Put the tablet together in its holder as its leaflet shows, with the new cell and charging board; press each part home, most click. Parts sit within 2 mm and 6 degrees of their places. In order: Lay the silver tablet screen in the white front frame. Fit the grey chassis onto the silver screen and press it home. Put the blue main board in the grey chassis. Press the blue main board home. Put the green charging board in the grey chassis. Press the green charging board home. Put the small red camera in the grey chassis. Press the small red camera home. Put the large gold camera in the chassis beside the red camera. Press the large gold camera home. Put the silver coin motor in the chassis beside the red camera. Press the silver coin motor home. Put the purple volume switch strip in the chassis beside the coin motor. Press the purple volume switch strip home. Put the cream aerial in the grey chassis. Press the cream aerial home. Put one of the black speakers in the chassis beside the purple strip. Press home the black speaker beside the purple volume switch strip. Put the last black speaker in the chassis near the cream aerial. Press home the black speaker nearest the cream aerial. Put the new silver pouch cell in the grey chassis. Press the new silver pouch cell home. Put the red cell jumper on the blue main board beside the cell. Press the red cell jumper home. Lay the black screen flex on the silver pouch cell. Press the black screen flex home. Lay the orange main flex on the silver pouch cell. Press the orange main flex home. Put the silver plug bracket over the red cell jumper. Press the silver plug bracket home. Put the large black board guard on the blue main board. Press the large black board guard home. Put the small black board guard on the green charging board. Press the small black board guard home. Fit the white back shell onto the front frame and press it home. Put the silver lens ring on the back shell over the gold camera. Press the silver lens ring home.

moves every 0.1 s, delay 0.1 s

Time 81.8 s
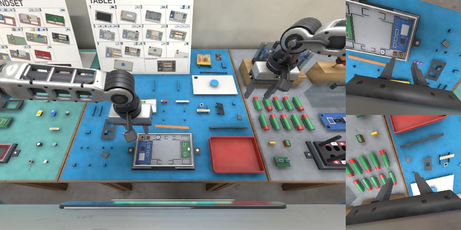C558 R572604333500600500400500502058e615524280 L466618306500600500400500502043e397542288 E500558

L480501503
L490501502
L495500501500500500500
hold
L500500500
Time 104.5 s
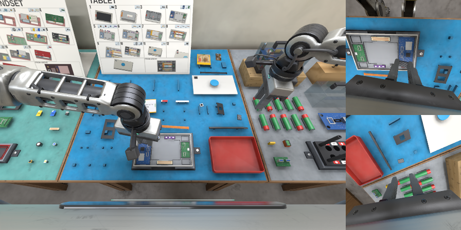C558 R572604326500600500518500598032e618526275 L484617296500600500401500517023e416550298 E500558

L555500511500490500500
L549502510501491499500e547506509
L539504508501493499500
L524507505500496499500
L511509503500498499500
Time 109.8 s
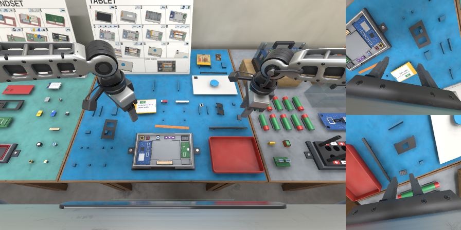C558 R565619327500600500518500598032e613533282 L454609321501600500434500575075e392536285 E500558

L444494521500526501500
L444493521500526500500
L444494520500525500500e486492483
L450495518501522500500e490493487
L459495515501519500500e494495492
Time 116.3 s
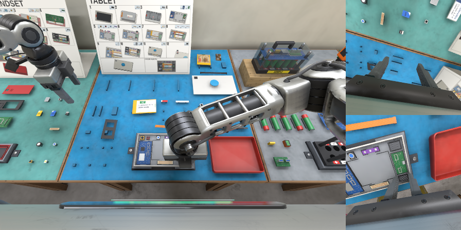C558 R511624282511599500599489500028e574556300 L412605336501600500493500600075e382531273 E500558

hold
R500500500500500500472
hold
hold
hold
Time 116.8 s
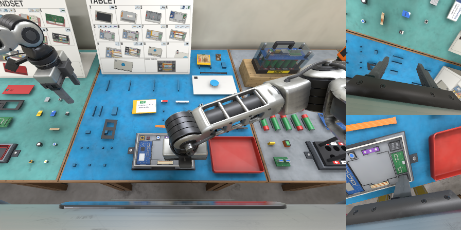C558 R511624282511599500599489500000e574556300 L412605336501600500493500600075e382531273 E500558

R500501500500500501500
R500501500500500504500
R501500500500500507500
R501501500500500507500
R501502500500499505500
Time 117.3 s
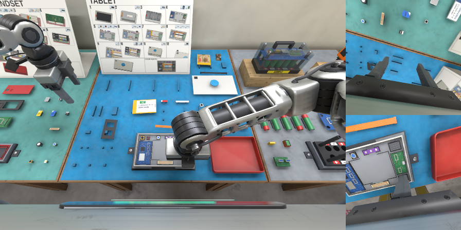C558 R511624282503600500600497500000e579556298 L412605336501600500493500600075e382531273 E500558

R500503500500499503500
R500503500e501499500
R499503500e498498502
R497502501
R497501500
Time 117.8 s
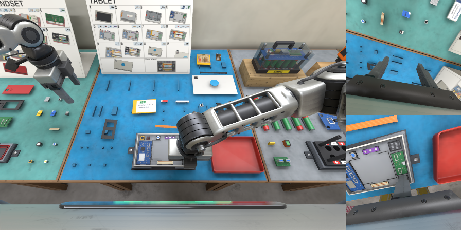C558 R511625283500600500600500501000e580555299 L412604336501600500493500600075e382531273 E500558

R497502500
hold
hold
hold
R498499500 L512502500
R498494500 L525505501
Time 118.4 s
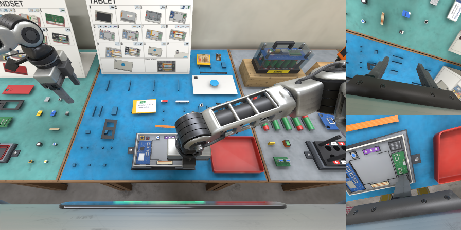C558 R510625283501600500600499501000e579555299 L413604336501600500493500600075e382531274 E500558

R502484502500499500500 L541507501
R508475507500496500518 L552509501
R523476520500489500500 L557510502e525504529
R537482532500482500500 L559510502
R545487538500478500500 L559509502
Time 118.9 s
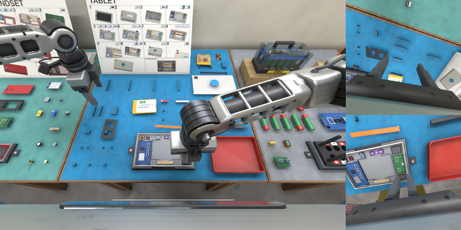C558 R517615289501600500599499512018e590545298 L438609337500600500493500600075e394534287 E500558

R547490540500476500500 L559510501
R548491541500475500500 L558510501
R548492541500475500500 L557510501
R547492541500476500500e524481480 L551509501e538507519
R547491541500476500500 L543508501e535505515
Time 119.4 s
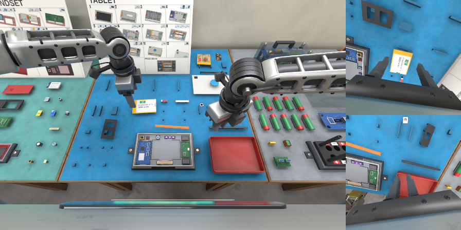C558 R542610310500600500584500554018e608533286 L469614338500600500493500600075e414540299 E500558

R547491541500475500500 L530505501
R547492540500475499500 L518503500
R542492537501478499500 L509501500
R535493531501481500500 L504501500
R526496522500486500500
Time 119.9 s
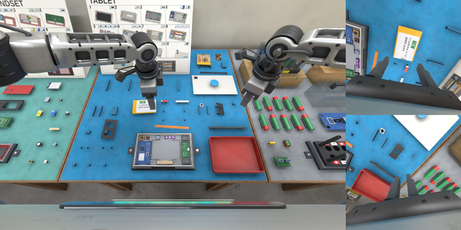C558 R566605332500600500555500583018e614530281 L481616338501600500493500600075e422541302 E500558

R518497515500491500500
R508498507500495500500
hold
hold
hold
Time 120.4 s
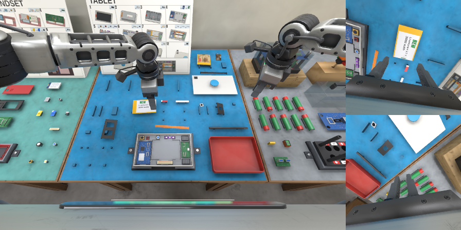C558 R572604337500600500545500589018e614530281 L481617338501600500493500600075e422542302 E500558

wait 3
R499501500
hold
R500500500
hold
L500505500
L500515501500500501500
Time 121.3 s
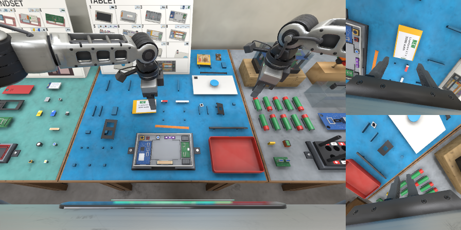C558 R572604337500600500545500589018e614530281 L481617338501600500493500600075e422542302 E500558

L501521501
L501520500
L500515499
L500510500
L500506500
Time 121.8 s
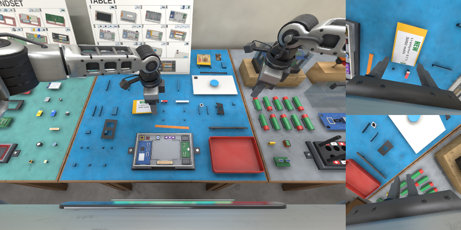C558 R572604337500600500545500589018e614530281 L482626339500600500493500600075e424547302 E500558

L500504500
hold
hold
L499500500500500500488
hold
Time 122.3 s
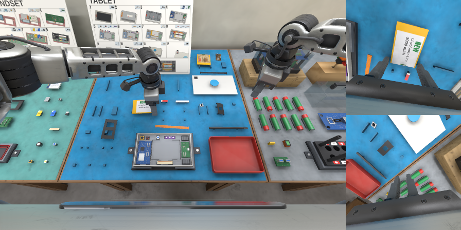C558 R572604337500600500545500589018e614530281 L481627338500600500493500600066e425547302 E500558

hold
hold
L500500500500500500496
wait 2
L500496500
L500491499
L502483497
L505478491
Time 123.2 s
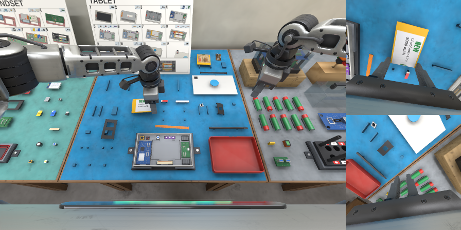C558 R572604337500600500545500589018e614530281 L482623338500600500493500600066e423546302 E500558

L513480474500501500500e496488502
L521487457500502500500e499491502
L526495448500503500500
L528499445
L527500444499502500500
